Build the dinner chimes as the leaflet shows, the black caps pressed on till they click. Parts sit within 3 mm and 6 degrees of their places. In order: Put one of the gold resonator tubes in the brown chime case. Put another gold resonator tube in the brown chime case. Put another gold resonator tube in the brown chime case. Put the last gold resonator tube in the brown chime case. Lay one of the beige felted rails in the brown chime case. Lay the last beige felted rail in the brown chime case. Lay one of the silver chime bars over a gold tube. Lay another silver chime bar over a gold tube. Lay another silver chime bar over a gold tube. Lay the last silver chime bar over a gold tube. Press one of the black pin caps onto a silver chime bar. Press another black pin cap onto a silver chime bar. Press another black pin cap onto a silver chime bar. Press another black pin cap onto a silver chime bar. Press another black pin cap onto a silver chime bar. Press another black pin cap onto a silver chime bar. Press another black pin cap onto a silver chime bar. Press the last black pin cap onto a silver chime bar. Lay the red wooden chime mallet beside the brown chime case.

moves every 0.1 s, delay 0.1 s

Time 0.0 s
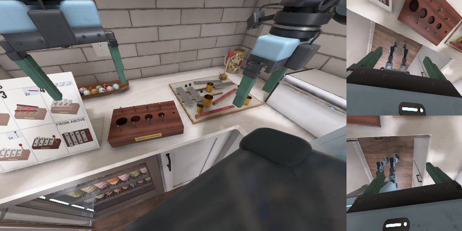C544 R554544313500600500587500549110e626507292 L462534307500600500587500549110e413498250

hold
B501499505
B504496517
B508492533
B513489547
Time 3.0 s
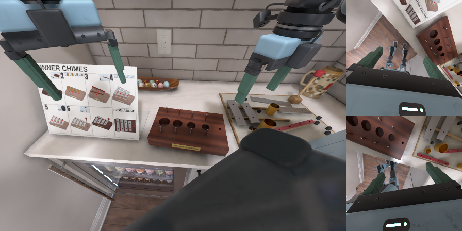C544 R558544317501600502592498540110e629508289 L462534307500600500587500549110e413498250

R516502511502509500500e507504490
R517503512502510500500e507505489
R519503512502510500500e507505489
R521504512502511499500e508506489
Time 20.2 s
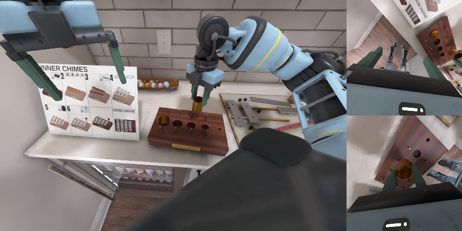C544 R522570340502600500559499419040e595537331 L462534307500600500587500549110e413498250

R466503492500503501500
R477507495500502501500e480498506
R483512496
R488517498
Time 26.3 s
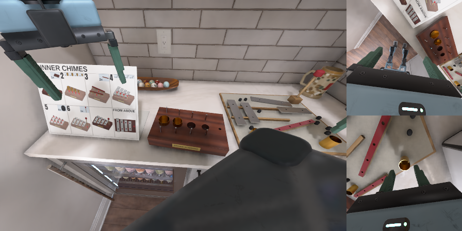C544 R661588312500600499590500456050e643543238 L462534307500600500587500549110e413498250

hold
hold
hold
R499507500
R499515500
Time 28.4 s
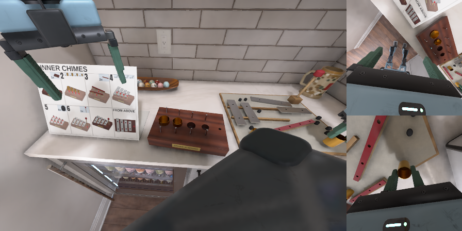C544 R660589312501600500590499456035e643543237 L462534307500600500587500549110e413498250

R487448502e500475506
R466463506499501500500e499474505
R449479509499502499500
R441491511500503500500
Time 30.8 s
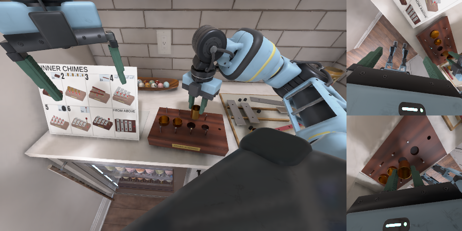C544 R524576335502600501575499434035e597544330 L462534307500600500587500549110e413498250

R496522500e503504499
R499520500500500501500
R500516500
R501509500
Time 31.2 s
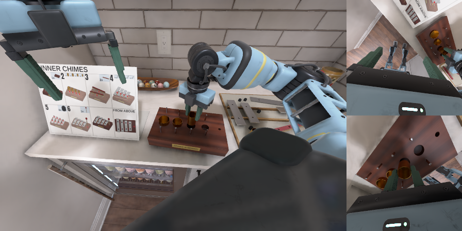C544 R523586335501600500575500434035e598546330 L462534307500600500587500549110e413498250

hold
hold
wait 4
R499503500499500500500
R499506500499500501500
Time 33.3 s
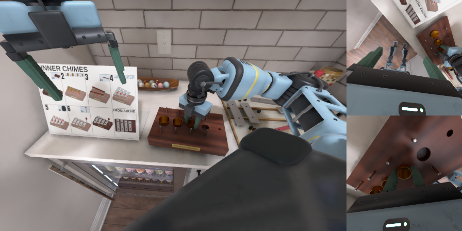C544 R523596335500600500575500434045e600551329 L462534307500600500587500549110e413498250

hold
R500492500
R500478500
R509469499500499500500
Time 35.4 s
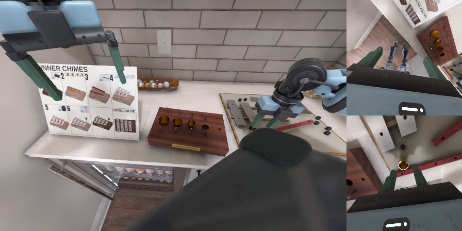C544 R591590325500600500598500481045e644540269 L462534307500600500587500549110e413498250

hold
R499508501
R499515502
R500517502
R500515502
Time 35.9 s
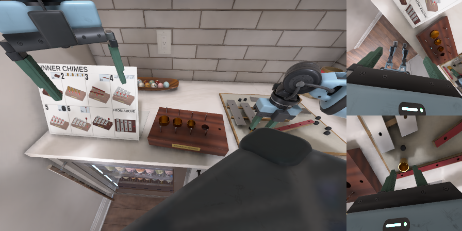C544 R591595326501600500598499481045e644540270 L462534307500600500587500549110e413498250

R500513501
R500511500
R500506500
hold
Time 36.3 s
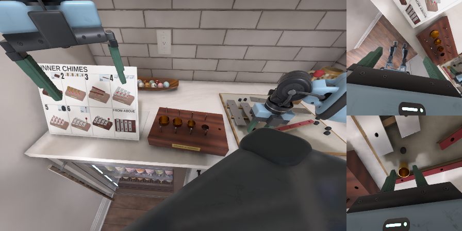C544 R591600326501600500598499481045e643540270 L462534307500600500587500549110e413498250

hold
R500500500500500500481
hold
hold
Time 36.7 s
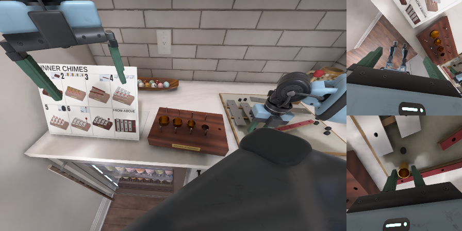C544 R591600326501600500598499481029e643540270 L462534307500600500587500549110e413498250

hold
R500498500
R500486500500500500496
R498472500e500503501
R486461502e496505516
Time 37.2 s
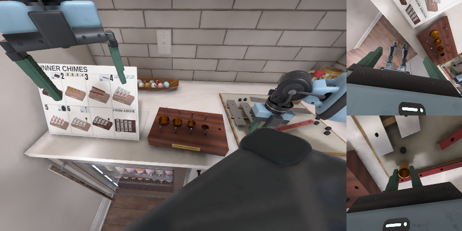C544 R591596326501600500598499481029e643540270 L462534307500600500587500549110e413498250

R471458504e490506536
R454468507
R442481508
R436488506
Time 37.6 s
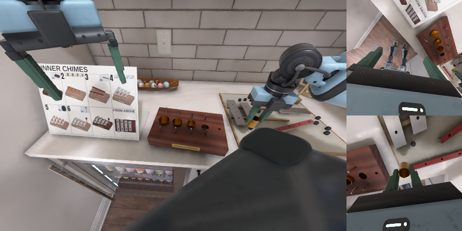C544 R575581329501600500598499481029e636542291 L462534307500600500587500549110e413498250

R436488505500500500500
R441489503
R448492502
R461500502
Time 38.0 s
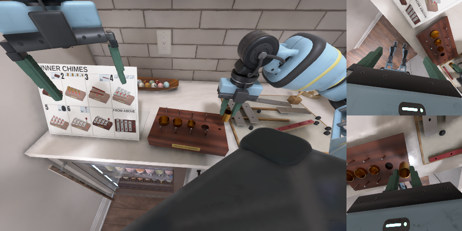C544 R548576331501600500598499481029e617543317 L462534307500600500587500549110e413498250

R474509501
R486517500
R494521500
R498522501
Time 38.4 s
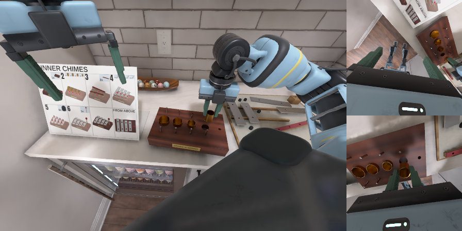C544 R538581332501600500598499481029e611546322 L462534307500600500587500549110e413498250

R499519500
R500511500
hold
hold
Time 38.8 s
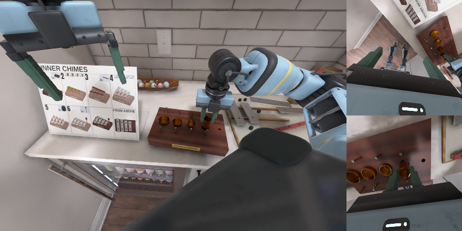C544 R538587332501600500598499481029e612548321 L462534307500600500587500549110e413498250

hold
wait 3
R500503500
R500507499
R500508499499500501500
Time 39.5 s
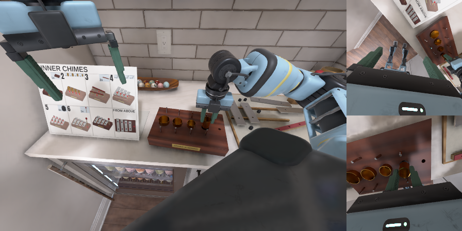C544 R538589332501600500598499481029e612548321 L462534307500600500587500549110e413498250

R500507500
R500508501500500500500
R500511500e502499499
R500513499
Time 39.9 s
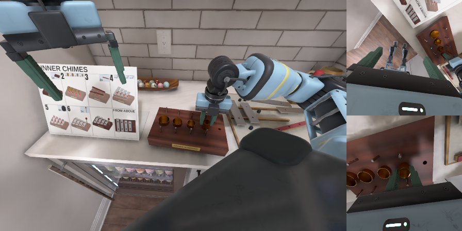C544 R538593332500600499598499481029e613548320 L462534307500600500587500549110e413498250

R500511500
R500507500
hold
hold
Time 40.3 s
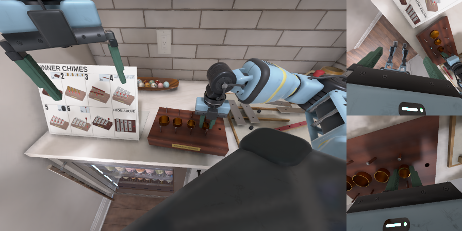C544 R538596332500600500598499481029e613549320 L462534307500600500587500549110e413498250

R500500500500500500510
R500500500500500500509
hold
hold
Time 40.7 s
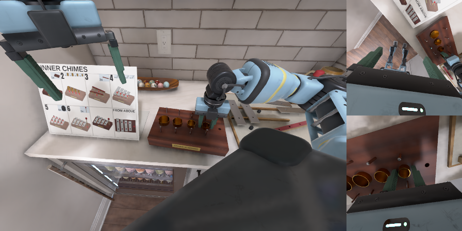C544 R538596332501600500598499481038e613549320 L462534307500600500587500549110e413498250

R500493500
R500480500
R508471501500502500494
R521468501500505500500
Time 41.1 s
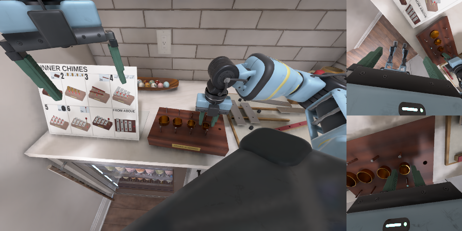C544 R539588332500600500598500480032e614547319 L462534307500600500587500549110e413498250

R532476500500512500500
R538492500500521500500
R541504500500526500500
R541506501500528500500
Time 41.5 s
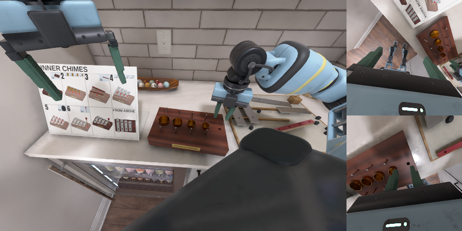C544 R555583332500600500588500453032e627544307 L462534307500600500587500549110e413498250

R541506500500528500500
R541506499500528500500
R541506497500528499500
R541506494500528500500e519497458
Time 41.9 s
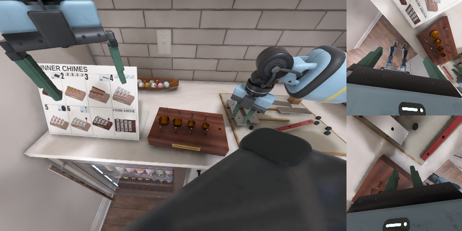C544 R574586331500600500560500420032e638541289 L462534307500600500587500549110e413498250

R542507489500527500500e517497454
R543507485500528500500e515493449
R543507482500528500500e511493448
R541506479500527500500e508496447
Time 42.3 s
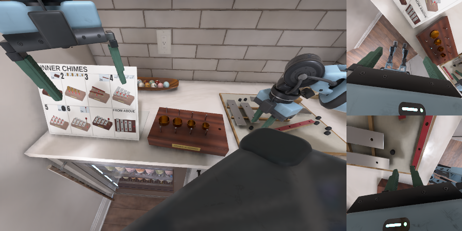C544 R593589324500600500521500402032e644539266 L462534307500600500587500549110e413498250

R536506480500524500500
R530506483500519500500
R522509488500512499500
R513514492
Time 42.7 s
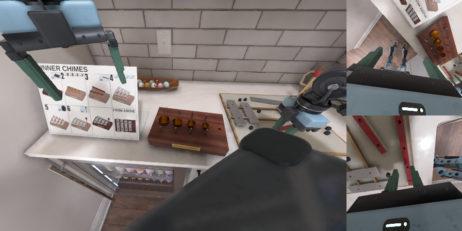C544 R606592316500600500492501400032e645537249 L462534307500600500587500549110e413498250

R506513496
R502506499
R501501500
hold
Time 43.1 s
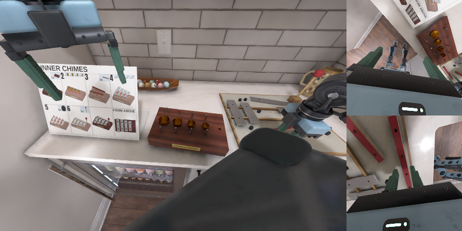C544 R608595315501600500492500400032e644537247 L462534307500600500587500549110e413498250

R500500500
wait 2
R500508500499500500500
R500516500e501504503
R500517500
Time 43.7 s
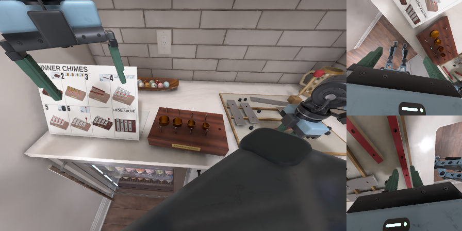C544 R608599315501600499491499400032e645537248 L462534307500600500587500549110e413498250

R500515500
R500514499
R500511500
R500506500
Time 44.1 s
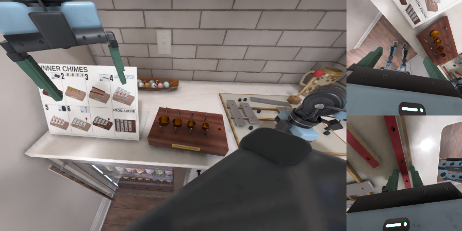C544 R608605315501600499492499400032e645538249 L462534307500600500587500549110e413498250

R500502500
hold
hold
R500500500500501500479
hold
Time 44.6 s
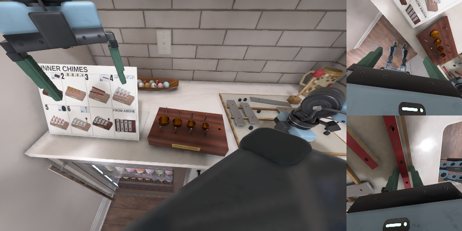C544 R608606315501600499491500400030e645538249 L462534307500600500587500549110e413498250

R500500500500500500500
hold
R500493500
R500480500500500500493e499501498
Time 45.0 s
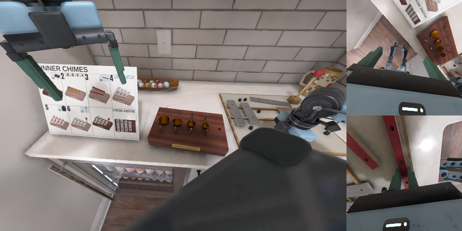C544 R608605315501600499491499400017e645538249 L462534307500600500587500549110e413498250

R497468506e500501504
R493460516e500500519
R487465531500501500500e499499540
R480480546500502500500e496502558
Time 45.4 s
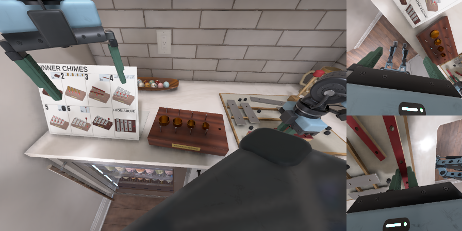C544 R606590320501600500491500400017e645537257 L462534307500600500587500549110e413498250

R472491552499503500500e491505567
R463494548500503500500e485507566
R454493537501503500500e481508560
R446493522501503500500e478510554
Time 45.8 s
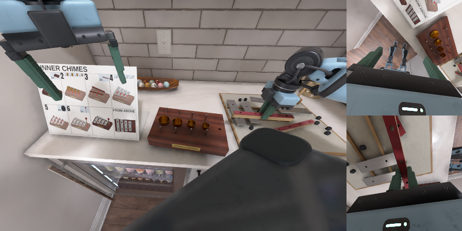C544 R592586341501600499486499401017e639540285 L462534307500600500587500549110e413498249

R442493511501504500500
R440494505500504500500
R439495502500503500500
R439495501500503500500
